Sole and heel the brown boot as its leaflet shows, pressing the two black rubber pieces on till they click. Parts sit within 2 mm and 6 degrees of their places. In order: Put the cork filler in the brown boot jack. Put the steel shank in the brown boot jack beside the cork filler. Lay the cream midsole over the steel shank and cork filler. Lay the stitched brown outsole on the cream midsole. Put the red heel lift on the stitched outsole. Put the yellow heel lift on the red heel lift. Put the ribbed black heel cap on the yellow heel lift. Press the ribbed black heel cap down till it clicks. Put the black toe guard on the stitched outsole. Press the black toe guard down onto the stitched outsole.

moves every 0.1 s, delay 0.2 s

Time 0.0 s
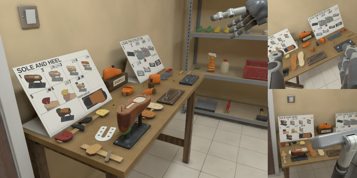C521 R601516503429545554570536562152t500408676i530590678m500590678r470590678e653428385

hold
B502500504
B508500515
B516500531
R498501501 B523501545
R498501500 B528501557
R498500499 B532502564
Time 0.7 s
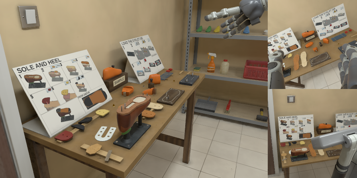C521 R587516501425545548564536568152t500408676i530590678m500590678r470590678e648428389

B535502569
B535502569
B534502568
B531502562
B527502552
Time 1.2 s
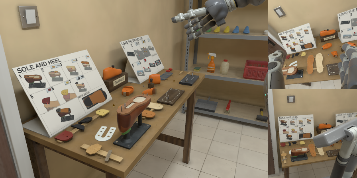C521 R546517489415545527545536582152t500408676i530590678m500590678r470590678e635428396

B521501540
B514501525
R502499501 B506500511
hold
R502500501
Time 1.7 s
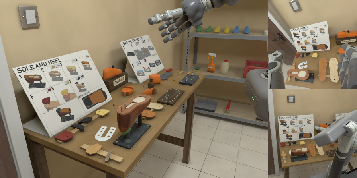C521 R526517479412545516534536587152t500408676i530590678m500590678r470590678e626428398

hold
hold
hold
hold
Ri500502499r500502499
